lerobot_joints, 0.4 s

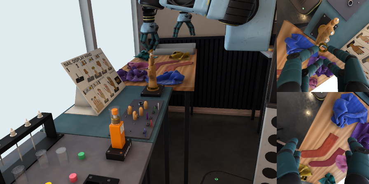R joints 95 74 -84 96 93 -101 -25, 462 -403 1117, 0 0 -100, 67 74 0, 112, tips 19 -66 131, 19 66 131, -19 66 131, -19 -66 131. L joints 104 10 -102 74 -75 81 117, 517 -15 1094, 6 -5 -100, 59 81 -1, 19, tips 19 18 131, 19 -17 131, -19 -5 131, -19 8 131. Torso joints 781. Base. Camera -27 976 1275, 51 -78 -36, -85 -52 -7
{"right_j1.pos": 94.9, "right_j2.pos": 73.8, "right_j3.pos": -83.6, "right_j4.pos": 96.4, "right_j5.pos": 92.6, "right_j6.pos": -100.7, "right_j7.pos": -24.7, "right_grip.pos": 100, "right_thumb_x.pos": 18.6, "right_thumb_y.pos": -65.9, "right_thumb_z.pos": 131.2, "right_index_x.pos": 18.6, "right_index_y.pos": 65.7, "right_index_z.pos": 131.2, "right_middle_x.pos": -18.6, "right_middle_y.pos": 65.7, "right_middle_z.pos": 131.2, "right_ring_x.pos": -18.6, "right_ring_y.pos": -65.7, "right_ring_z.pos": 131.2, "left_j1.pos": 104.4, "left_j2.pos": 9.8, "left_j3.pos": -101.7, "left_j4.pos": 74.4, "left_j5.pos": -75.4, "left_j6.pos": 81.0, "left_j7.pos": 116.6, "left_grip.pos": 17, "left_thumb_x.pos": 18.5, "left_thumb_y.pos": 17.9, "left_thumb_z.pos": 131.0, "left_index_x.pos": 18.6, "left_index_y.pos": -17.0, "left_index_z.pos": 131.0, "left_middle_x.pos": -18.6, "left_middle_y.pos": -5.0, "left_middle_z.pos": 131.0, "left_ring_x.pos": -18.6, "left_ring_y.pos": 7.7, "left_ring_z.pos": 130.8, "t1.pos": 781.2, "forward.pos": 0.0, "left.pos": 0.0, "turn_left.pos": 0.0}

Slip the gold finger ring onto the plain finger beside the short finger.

{"right_j1.pos": 94.9, "right_j2.pos": 73.8, "right_j3.pos": -83.6, "right_j4.pos": 96.4, "right_j5.pos": 92.7, "right_j6.pos": -100.7, "right_j7.pos": -24.7, "right_grip.pos": 100, "right_thumb_x.pos": 18.6, "right_thumb_y.pos": -65.8, "right_thumb_z.pos": 131.2, "right_index_x.pos": 18.6, "right_index_y.pos": 65.7, "right_index_z.pos": 131.2, "right_middle_x.pos": -18.6, "right_middle_y.pos": 65.7, "right_middle_z.pos": 131.2, "right_ring_x.pos": -18.6, "right_ring_y.pos": -65.7, "right_ring_z.pos": 131.2, "left_j1.pos": 102.8, "left_j2.pos": 8.2, "left_j3.pos": -102.3, "left_j4.pos": 73.2, "left_j5.pos": -76.5, "left_j6.pos": 79.3, "left_j7.pos": 116.1, "left_grip.pos": 4, "left_thumb_x.pos": 18.5, "left_thumb_y.pos": 15.0, "left_thumb_z.pos": 130.1, "left_index_x.pos": 18.6, "left_index_y.pos": -11.7, "left_index_z.pos": 129.3, "left_middle_x.pos": -18.6, "left_middle_y.pos": -1.0, "left_middle_z.pos": 128.6, "left_ring_x.pos": -18.6, "left_ring_y.pos": 3.0, "left_ring_z.pos": 128.8, "t1.pos": 781.2, "forward.pos": 0.0, "left.pos": 0.0, "turn_left.pos": 0.0}
